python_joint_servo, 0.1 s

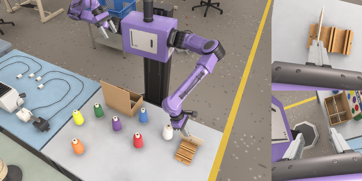R joints 132 69 100 127 109 103 -40, 295 -131 385, 9 52 -85, 99 -17 0, 64. L joints 125 48 32 90 62 89 95, 545 456 72, 3 48 -88, 100 -4 0, 2. Torso joints 687. Base. Camera 1154 535 1007, -59 -36 -72, -47 88 -5
right.servo_j([2.310, 1.210, 1.739, 2.224, 1.903, 1.790, -0.706])
right.gripper.move(0.064)
left.servo_j([2.181, 0.842, 0.561, 1.568, 1.076, 1.557, 1.659])
left.gripper.move(0.002)
torso.move(0.687)
base.move(0.000, 0.000, 0.000)

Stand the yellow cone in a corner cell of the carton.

right.servo_j([2.280, 1.217, 1.695, 2.221, 1.843, 1.749, -0.678])
right.gripper.move(0.050)
left.servo_j([2.257, 0.848, 0.548, 1.596, 1.080, 1.602, 1.603])
left.gripper.move(0.000)
